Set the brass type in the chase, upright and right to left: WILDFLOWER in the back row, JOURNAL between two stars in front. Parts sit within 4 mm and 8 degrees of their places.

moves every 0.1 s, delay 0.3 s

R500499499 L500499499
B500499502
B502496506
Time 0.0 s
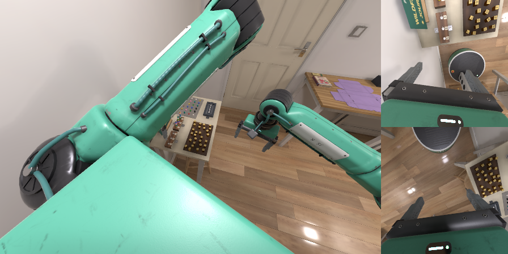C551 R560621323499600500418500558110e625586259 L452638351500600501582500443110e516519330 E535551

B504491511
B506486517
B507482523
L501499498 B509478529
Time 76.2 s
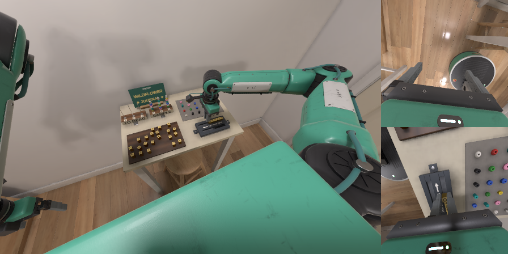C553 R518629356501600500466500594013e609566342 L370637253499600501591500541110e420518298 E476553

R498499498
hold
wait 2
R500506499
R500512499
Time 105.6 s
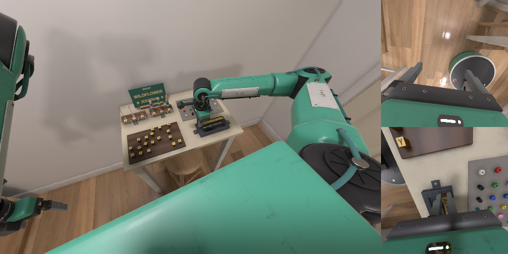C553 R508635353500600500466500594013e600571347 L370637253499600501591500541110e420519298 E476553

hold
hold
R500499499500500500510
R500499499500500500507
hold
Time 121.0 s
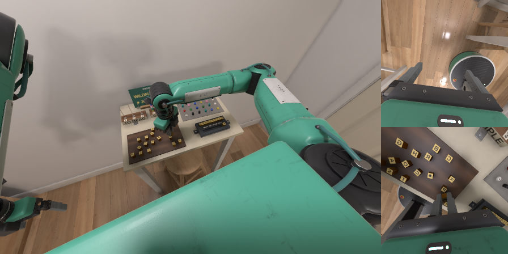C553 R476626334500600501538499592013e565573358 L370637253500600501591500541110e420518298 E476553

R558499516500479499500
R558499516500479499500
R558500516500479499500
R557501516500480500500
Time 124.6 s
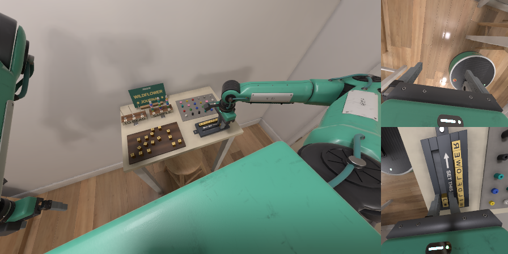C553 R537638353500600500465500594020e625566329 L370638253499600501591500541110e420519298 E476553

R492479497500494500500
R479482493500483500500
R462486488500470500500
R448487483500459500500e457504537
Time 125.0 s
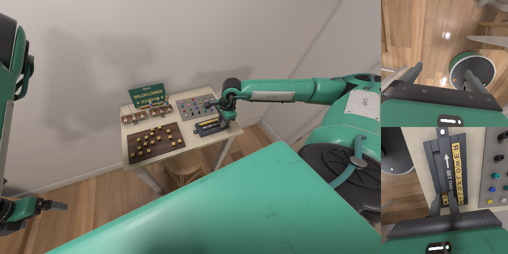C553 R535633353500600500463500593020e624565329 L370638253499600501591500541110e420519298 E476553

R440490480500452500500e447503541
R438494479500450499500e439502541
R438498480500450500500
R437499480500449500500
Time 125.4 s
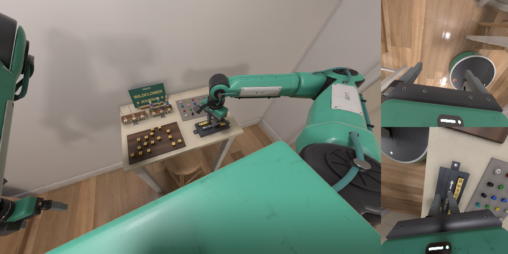C553 R519628348500600500426500567020e614566338 L370638253499600501591500541110e420519298 E476553

R437499480500449500500
R437500479499449500500
R438500479499450500500
R438499479500449500500
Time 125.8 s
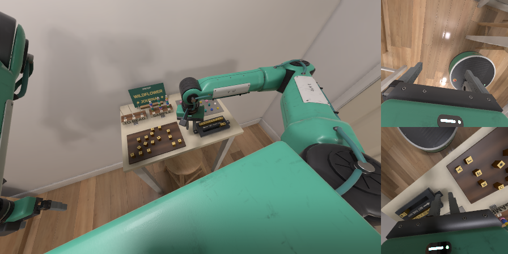C553 R493627339501600501400501500020e588567353 L370637253499600501591500541110e420518298 E476553

R438500480500449501500e432497504
R438502480500449501500
R445503482500455500500
R456503485500463500500
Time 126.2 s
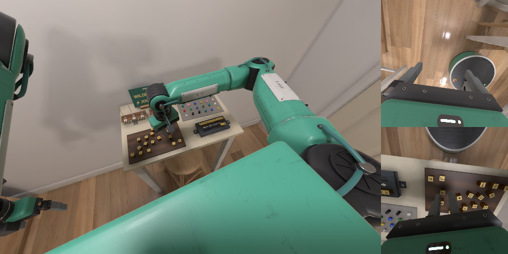C553 R467627331501600500426501433020e558568359 L370637253499600501591500541110e420518298 E476553

R471504490500475500500
R488507495500489501500
R498508499
R502504500500500501500
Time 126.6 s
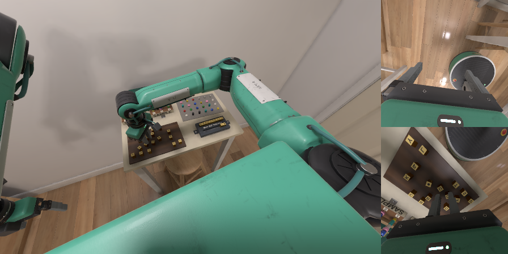C553 R446629324501600500477501403020e534568358 L371638253500600501591500541110e421519298 E476553

hold
hold
hold
hold
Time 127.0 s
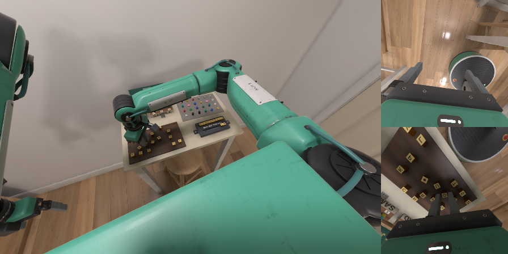C553 R444631323500600500483500402020e530569357 L371638253499600501591500541110e420519298 E476553

hold
R502500500
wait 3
R500503500
R500507500
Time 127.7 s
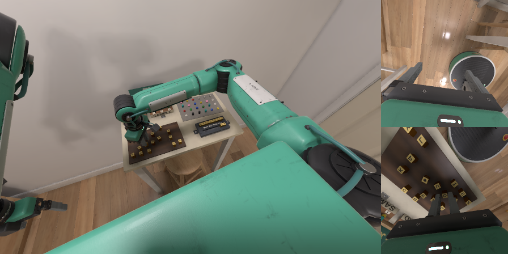C553 R445631324500600500482500402020e531569357 L371638253500600501591500541110e420519298 E476553

R501510499
R501511499
R501509499
R500505499
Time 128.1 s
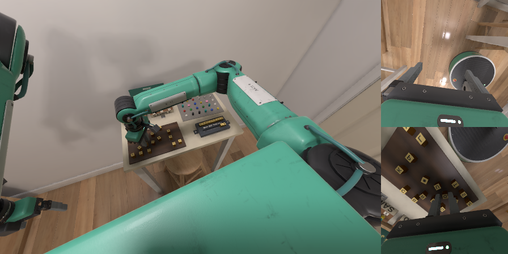C553 R445634324500600500482501402020e531571357 L371638253500600501591500541110e420519298 E476553

R500502499
hold
hold
hold
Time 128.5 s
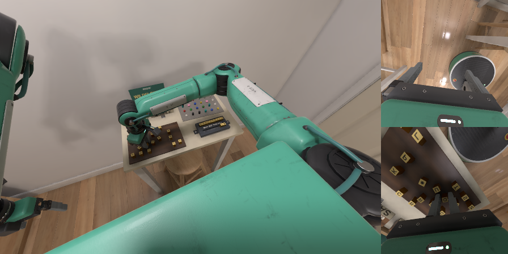C553 R444637324500600500482500402020e531572357 L371638253500600501591500541110e420519298 E476553

R501499499500500500480
hold
hold
hold
R501496500
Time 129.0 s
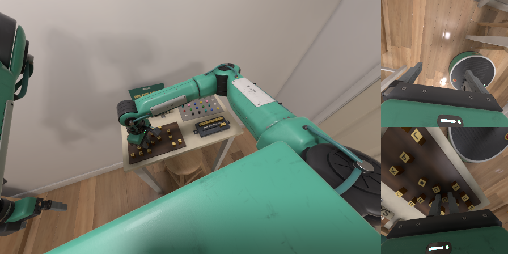C553 R444637324500600500482500402013e530572357 L371638253500600501591500541110e420519298 E476553

R501490500
R500483499
R500477499
R508479501500506500500
R521486506500517500500
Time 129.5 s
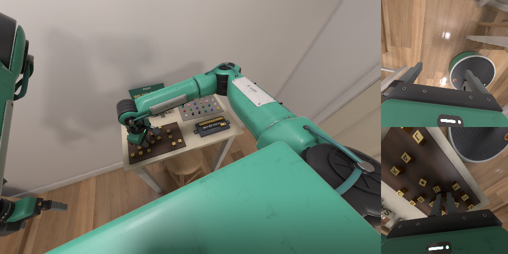C553 R445636324500600500482500402013e531572357 L371638253500600501591500541110e420519298 E476553

R536493511500530500500
R550495515500542500500
R558496517500548500500
R562497518500551500500
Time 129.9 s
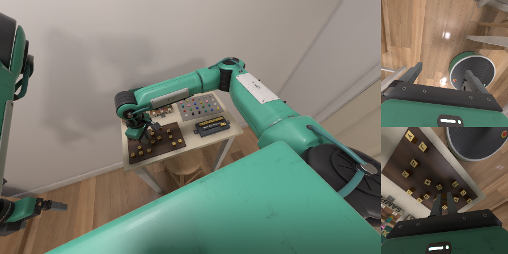C553 R450628325500600500467500406013e539568359 L371638253500600501591500541110e421519298 E476553

R561498518500551500500
R560499517500551500500
R559499517500551500500
R560499518500552499500e565496481
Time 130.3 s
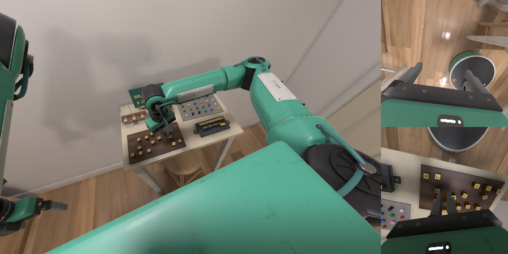C553 R470627332500600500420500440013e559568360 L370638253500600501591500541110e420519298 E476553

R559499518500551499500
R559499517501551499500
R559500517501551500500
R559501517501551500500
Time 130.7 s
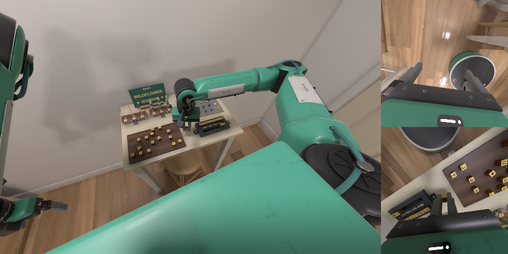C553 R495626340500600500401500510013e587568354 L370637253499600501591500541110e420518298 E476553

R554501516500546500500e547493464
R543502512500537499500e536492471
R528503508500524499500
R512506503501511499500
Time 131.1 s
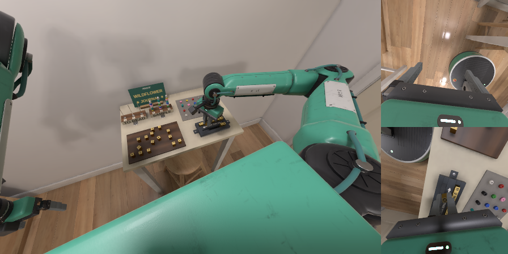C553 R520626348500600500433500575013e612566340 L370637253499600501591500541110e420518298 E476553

R502505500
hold
R499500499
hold
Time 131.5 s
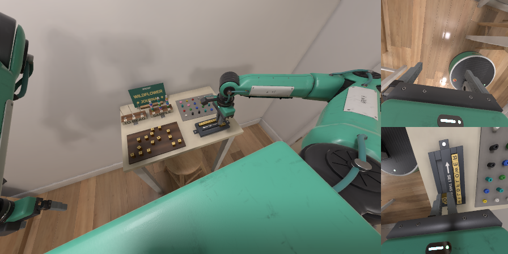C553 R533629352501600500466500594013e622565331 L370637253499600501591500541110e420518298 E476553

hold
hold
R499499498
R498498498
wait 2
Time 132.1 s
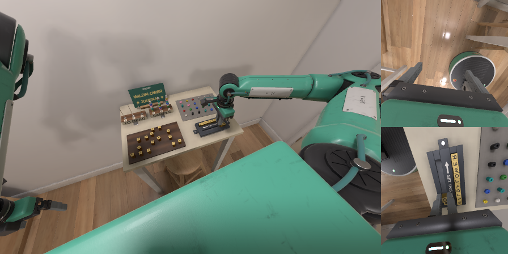C553 R533630352501600501466500594013e622565331 L370637253499600501591500541110e420518298 E476553

hold
R499506498
R499512498
R500514498
R500511499
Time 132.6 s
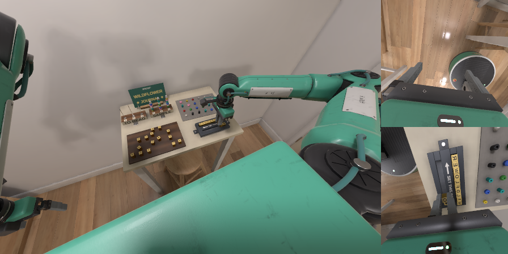C553 R532630352501600501466500594013e622565331 L370637253499600501591500541110e420518298 E476553

R501509499
R501507499
R502504500
R502501500
